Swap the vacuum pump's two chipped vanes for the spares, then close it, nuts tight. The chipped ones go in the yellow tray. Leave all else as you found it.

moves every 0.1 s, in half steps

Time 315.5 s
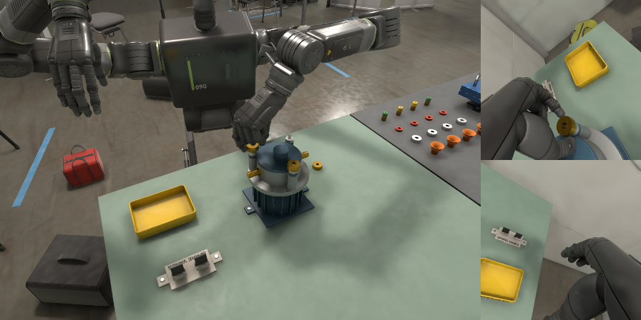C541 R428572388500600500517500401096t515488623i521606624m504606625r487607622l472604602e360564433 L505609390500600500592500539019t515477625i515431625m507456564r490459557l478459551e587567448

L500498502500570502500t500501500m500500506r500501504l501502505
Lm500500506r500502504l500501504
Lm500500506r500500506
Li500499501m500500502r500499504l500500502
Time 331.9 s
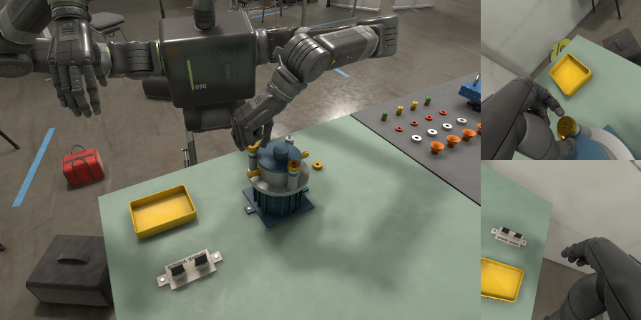C541 R428572388500600500517500401096t515488623i521606624m504606625r487607622l472604602e360564433 L504609389500600500598500519021t514478625i515429625m506456570r490459561l478460555e584571444

Lm500501504
Lm500500502r500501503
Lt500497500i500501500m500500502r500499502l501501503
L500500502t500492500i500507500
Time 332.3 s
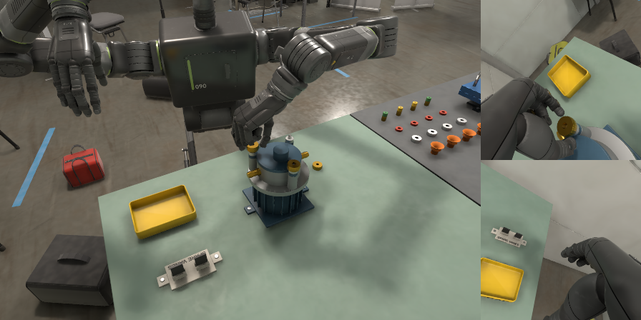C541 R428572388500600500517500401096t515488623i521606624m504606625r487607622l472604602e360564433 L505608390500600500598500518020t515477625i515429625m506457574r490461565l478461557e584571444

L500500504t501489500i501511500r500499501e500488504
Lt501496499i501503499m500499500
Lt501493497i501504498m500500498r500500498l500499499
Lt502489496i501509497m500500497r500500497l500500497
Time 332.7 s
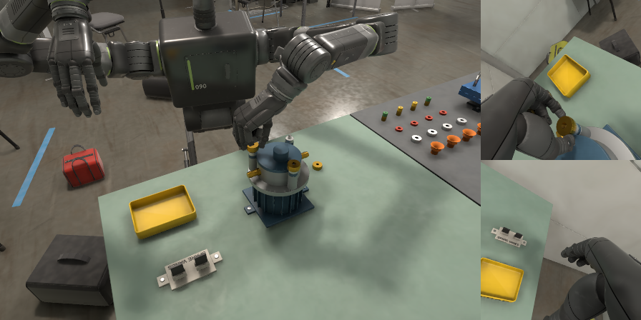C541 R428572388500600500517500401096t515488623i521606624m504606625r487607622l472604602e360564433 L505609390500600500598500518013t514473624i516433625m506456574r490460565l479461559e584569444

Lm500500497l501500497
Lt502489498m500500497r500500497l501499497
Lm500500497r500500497l501499498
L500496502m500500497l500500498
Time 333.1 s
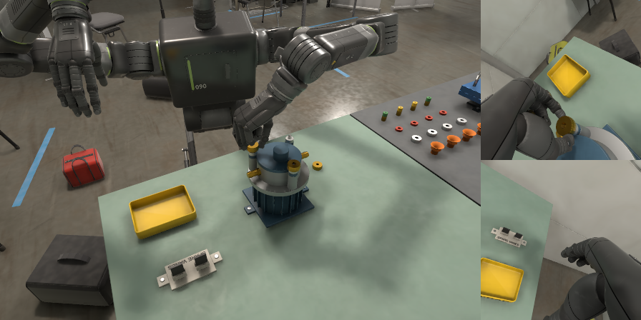C541 R428572388500600500517500401096t515488623i521606624m504606625r487607622l472604602e360564433 L505609390500600500598500518012t514473624i515434625m507456570r491460561l479460555e584569444

L500494502500496500500m500500497r500500497l500500498
L500494502500494500500
L500494502500488500500m500500497r499499497l500499498
L500494502500462500500
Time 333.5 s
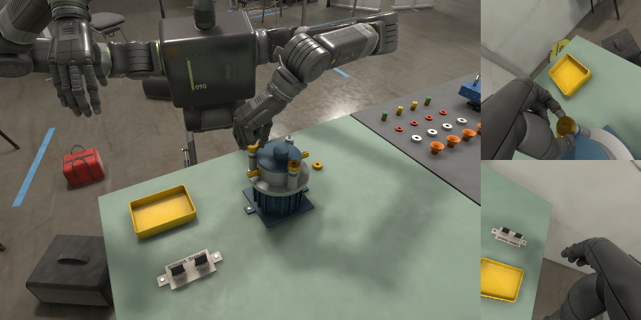C541 R428572388500600500517500401096t515488623i521606624m504606625r487607622l472604602e360564433 L505609390500600500598500522012t514473624i515434625m507456566r490460558l479460553e585569445

L500494502498428500500t503489497m500500497
L500494504498406500500m500499498r500499499l500499499
L500494506500402500500e488420542
L498494506500406500500t507489498m500499499r500499499
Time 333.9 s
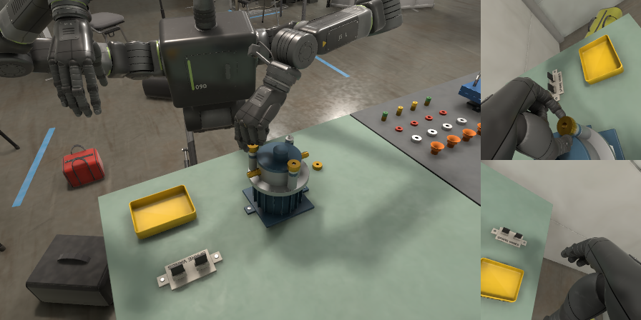C541 R428572388500600500517500401096t515488623i521606624m504606625r487607622l472604602e360564433 L505608390500600500577500564012t511472624i516434625m507456564r490459557l478459552e585556453

L500496502498410500500e457426516
L500498502500412500500e462464491
L496498504500422500500t509489498r500499499e482526457
L498498500500452500500e496544458
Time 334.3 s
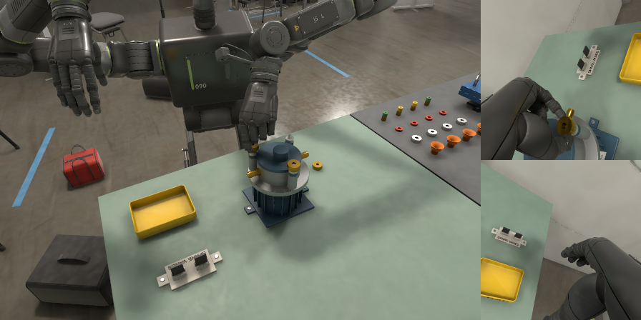C541 R428572389500600500517500401096t515488623i521606624m504606625r487607622l472604602e360564433 L504608390500600500522500598013t513472624i516433625m507455563r490458556l478458551e579550452

L502498498498480500500
Lt502490497
L504498502500498498500
hold
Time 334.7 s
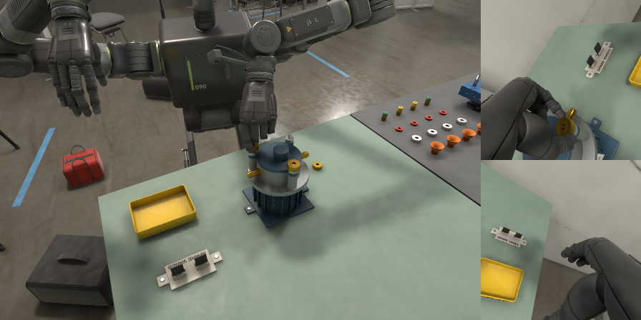C541 R428572388500600500517500401096t515488623i521606624m504606625r487607622l472604602e360564433 L504608390500600500513500599013t516472624i516435625m507455563r490457556l478458551e579553449

Lt501489497i500507498
L504498502500504500500t500495499i500503499
L504502502500512500500t501500500i500499500
L504504500500538500500t500501500e528532503
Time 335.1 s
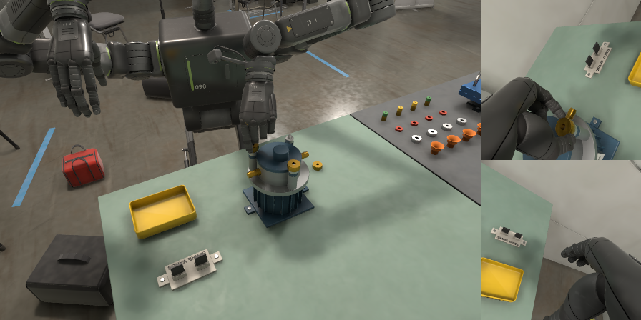C541 R428572388500600500517500401096t515488623i521606624m504606625r487607622l472604602e360564433 L504608390500600500514500599013t516473624i516434625m507455563r490457556l478458551e580553450

L504502502502570500500t500502500i500499500
L506500502500592500500t500502500i500498500
L504498500500600502500t500502500i500497500e532562497
L502498500500600502500t500502500
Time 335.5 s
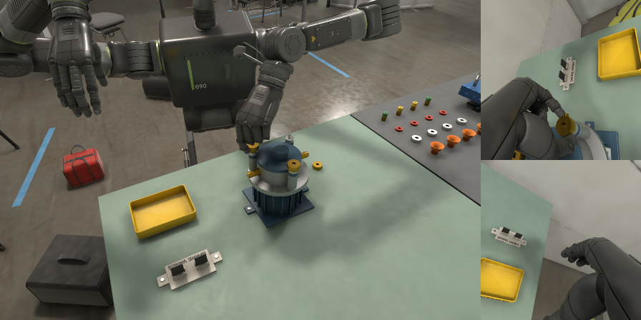C541 R428572388500600500517500401096t515488623i521606624m504606625r487607622l472604602e360564433 L505609390501600500558499581017t517475625i516432625m507455563r490457556l478458551e587563450

L500498502500600502500t500502500m500500502r500501501l500501501e501568468
L500498502500602500500t499502500m500501505r500503503l500501504
L500500502500578502500t499501500i500499500m500502507r500502506l500501503
L500496502498540502500m500501507l501501506
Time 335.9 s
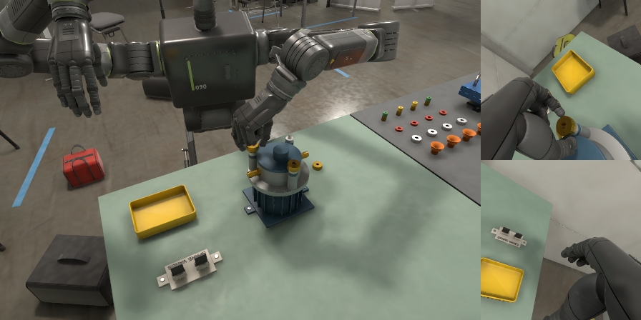C541 R428572388500600500517500401096t515488623i521606624m504606625r487607622l472604602e360565433 L504609390500600500598500522020t516478624i516430625m507456568r490460559l478460554e585574443

Lt499500500m500500506r500500503
Lr500500502l501501504
Lr500500502l500500502
Lt500495500i500502501r500500503l500500501e498494500
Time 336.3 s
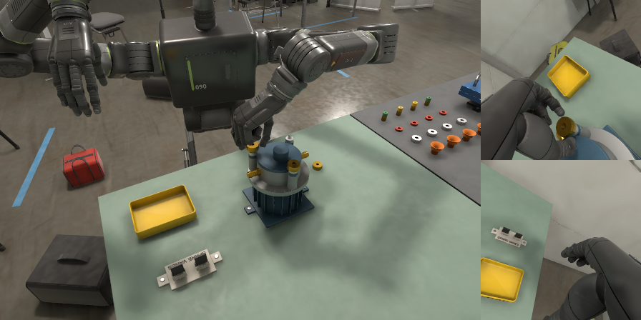C541 R428572389500600500517500401096t515488623i521606624m504606625r487607622l472604602e360564433 L504608390500600499598500518020t515478624i516429625m507456574r490460563l479461559e585574443

L500500500t500490500i500508501
Lt500489500i500511500e496484502
L500498502500500500500t500497499i500503499
Lt501493497i501505497m500500498r500499498l500500498
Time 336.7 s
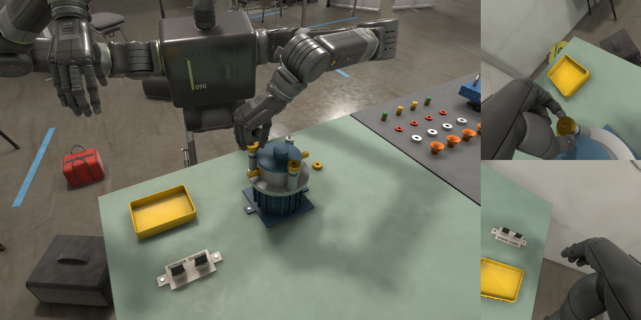C541 R428572388500600500517500401096t515488623i521606624m504606625r487607622l472604602e360564433 L505609390500600500598500518013t515473625i515434626m507456574r490460566l479461559e584572444

Lt501489496i501509496m500500497r500500497
Lm500500497r500500497l501500497
Lt501488497i501509498m500500497r500500497
Lm500500497r500500497l501499498
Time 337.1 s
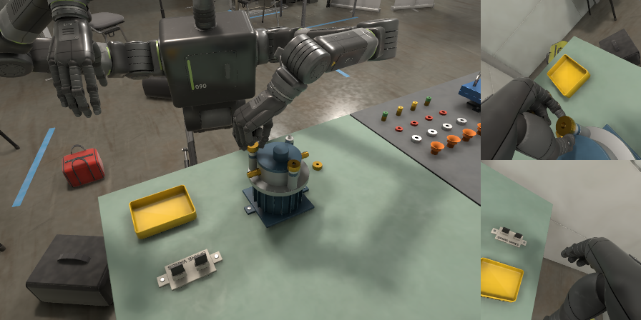C541 R428572388500600500517500401096t515488623i521606624m504606625r487607622l472604602e360564433 L505609390500600500598500518013t515473624i515434625m507456570r490460562l479461556e584572444

L500496502500498500500m500500497r500500497l500500498
L500496502500496500500m500500497r500500497l500500498e500488504
L500496502500492500500e500478508
L500496502500480500500m500500497r500499498l500499498e503468518
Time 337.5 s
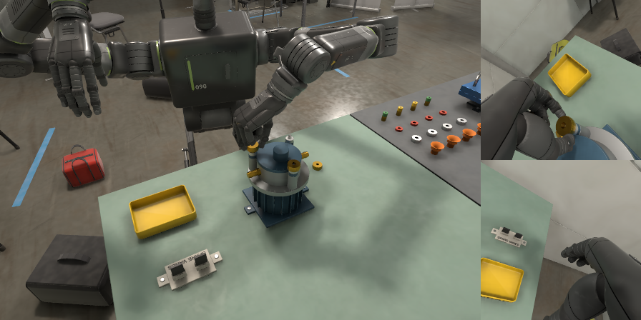C541 R428572388500600500517500401096t515488623i521606624m504606625r487607622l472604602e360564433 L505609390500600500598500520013t515473624i516434625m507456566r490460559l479460554e585570444

L500496502500452500500
L502498502500424500500
L500496502498410500500m500499498r499499499l500499498e504438542
L500496504498408500500
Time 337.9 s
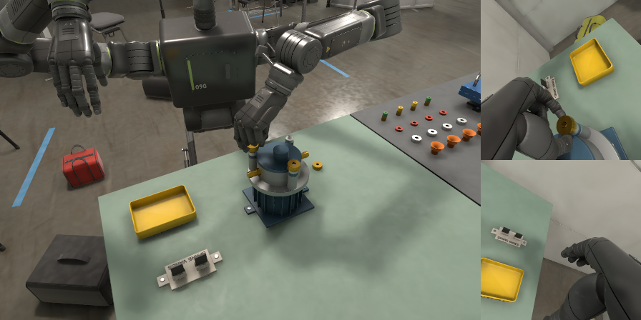C541 R428572388500600500517500401096t515488623i521606624m504606625r487607622l472604602e360564433 L505609390500600500580500560012t512472624i516434625m507456564r490459557l478459552e586560451

L498496504500408500500t506489498
L500498502500406500500t507489498r500499499e453426512
L498498504500412500500e465476483
L496498504498440500500t509489498r500499499e483508473
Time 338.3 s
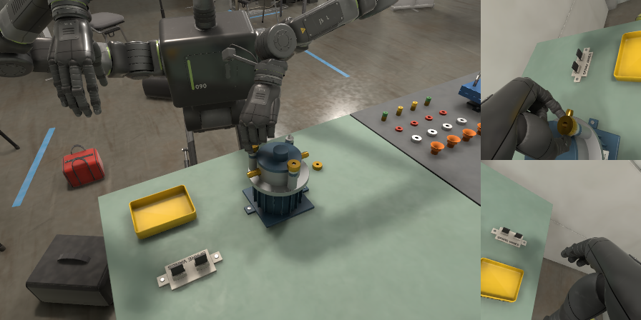C541 R428572388500600500517500401096t515488623i521606624m504606625r487607622l472604602e360564433 L505609390500600500531500595012t510472624i516434625m507455563r490458556l478458551e580548454

hold
hold
hold
L498498502t509488497
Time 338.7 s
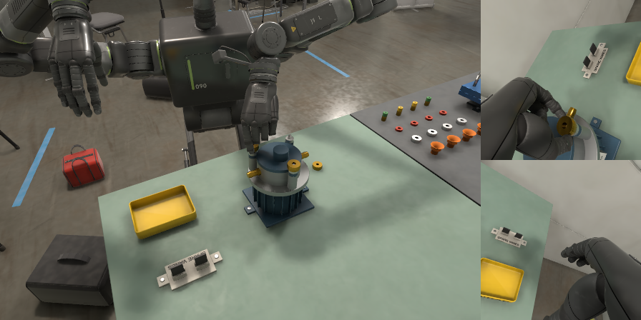C541 R428572388500600500517500401096t515488623i521606624m504606625r487607622l472604602e360564433 L505609390500600499520501598013t512472624i516434625m507455563r490457556l478458551e579550452

L500498502500500500500
hold
hold
hold
L494498502500508500500t507490497i500507498
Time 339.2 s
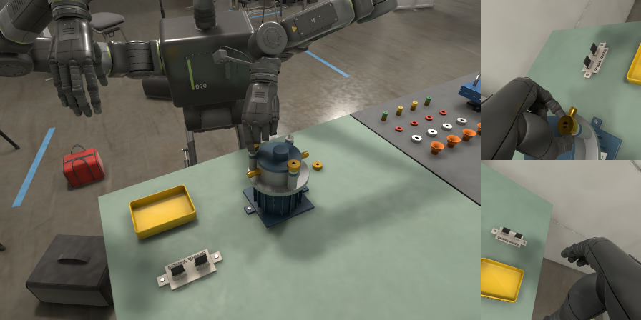C541 R428572388500600500517500401096t515488623i521606624m504606625r487607622l472604602e360564433 L505609390500600499520501598012t513472624i516434625m507455563r490457556l478458551e580550452

L494498502502520500500t503495499i500503499
L494498502502548500500t501500500i501500500
L496498502502576500500t500501500i501499500
L498498502500594500500t500501500i500499500e536566491
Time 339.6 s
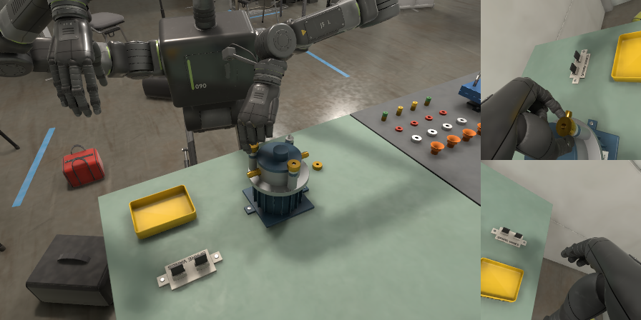C541 R428572388500600500517500401096t515488623i521606624m504606625r487607622l472604602e360564433 L504609390500600500547500588015t513474624i516433625m507455563r490457556l478458551e583554452

L502500502500596500500t500501500i500498500
L504500500500596500500t500502500i500497500e513576468
L502500500500602500500i500498500
L500498502500590502500t500502500m500501503r500501502l500501501
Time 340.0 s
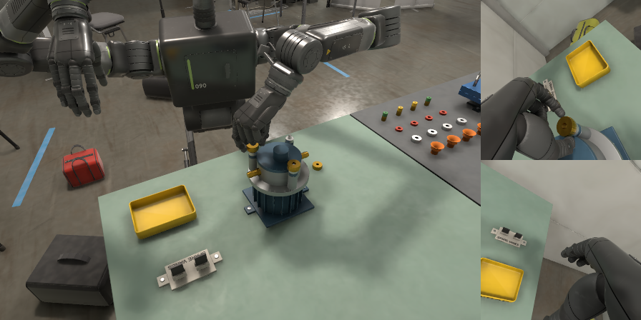C541 R428572388500600500517500401096t515488623i521606624m504606625r487607622l472604602e360564433 L505609390501600500591499540019t514477624i516431625m507455563r490457556l478458551e586568447

L500498504500554502500t501501500i500499500m500501507r500503503l501502505
Lm500502507r500502506l500501504
Lm499500506r500501504l501502504
Lm499500505l500501504
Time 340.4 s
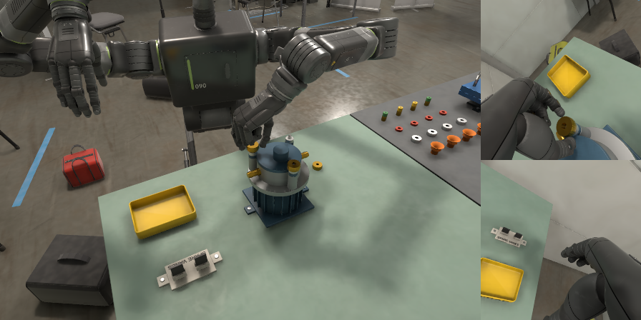C541 R428572388500600500517500401096t515488623i521606624m504606625r487607622l472604602e360564433 L504609390500600500598500518019t514477624i516430625m507457570r490460561l478460555e584571444

Lt501498500r500500505l501501504e498494500
Lt500492500i499506500
L500498500t500489500i500510500e496484502
Lt500495500i500510500
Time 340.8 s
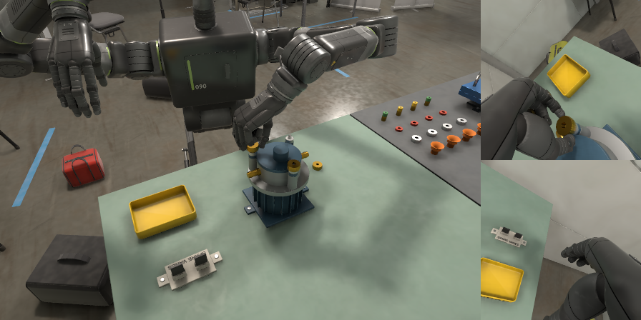C541 R428572388500600500517500401096t515488623i521606624m504606625r487607622l472604602e360564433 L505609390500600500598500518013t515473625i515433626m506457574r490460566l479461559e584570444

Lt500497499i500501499
Lt501492497i501504498m500500498r500499498l500499498
Lt501488496i501508497m500500497r500500497l501500497
Lr500500497l501500497
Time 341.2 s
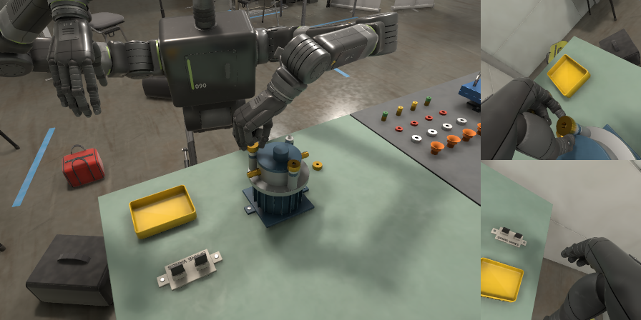C541 R428572388500600500517500401096t515488623i521606624m504606625r487607622l472604602e360564433 L505609390500600500598500518012t515473624i515434625m506457572r490460564l479461558e584569444

Lt501487497i501510498m500500497r500500497l501500497
Lt501488497m500500497r500500497
L500494502500496500500m500500497r500500497l500500498
L500494502500494500500m500500497r500500497l500500498
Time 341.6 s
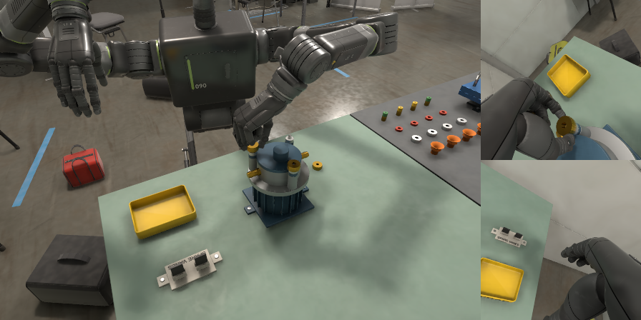C541 R428572388500600500517500401096t515488623i521606624m504606625r487607622l472604602e360564433 L505609390500600500598500519012t515473624i515434625m506457568r490460560l479461554e584569445

L500494502500490500500
L500494502500480500500m500500497r500499498l500499498
L500492502500464500500
L500494502498442500500
